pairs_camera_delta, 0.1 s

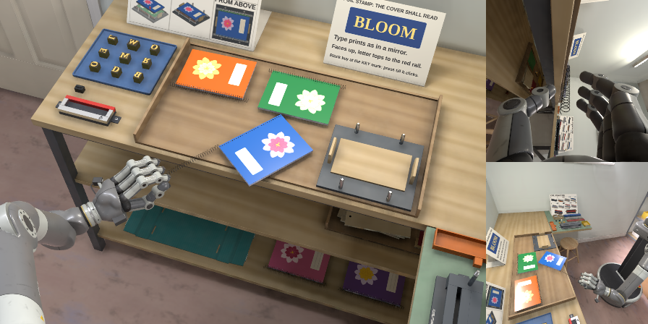R -215 46 1575, 86 -44 25, -9 -62 -78, 41, tips 0 -33 176, 30 31 178, 0 31 178, -30 31 178. Base. Camera 1303, -1 -59 -81

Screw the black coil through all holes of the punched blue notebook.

position x=-1 y=+1 z=+0 rotation rx=-21.1 ry=+11.0 rz=-6.9 grip=+1 thumb thumb_x=+0 thumb_y=+0 thumb_z=+0 index index_x=+0 index_y=+0 index_z=+0 middle middle_x=+0 middle_y=+0 middle_z=+0 ring ring_x=+0 ring_y=+0 ring_z=+0 | base forward=+0 left=+0 turn_left=+0.0
